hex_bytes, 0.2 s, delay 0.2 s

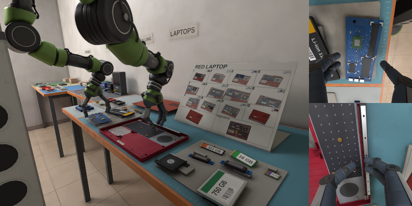R -4 260 692, 9 99 8, 77 -12 63, 19, tips 0 -19 145, 12 17 146, -12 17 146. L -313 246 859, 3 100 2, -84 4 -54, 94, tips 0 56 146, 12 -55 147, -12 -55 147. Base. Camera 1089, -1 24 97, 100 5 0

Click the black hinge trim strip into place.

8007FE80F800800800D6780080080080080080080080080080080080080080080040E800800800800800800800800800800800800
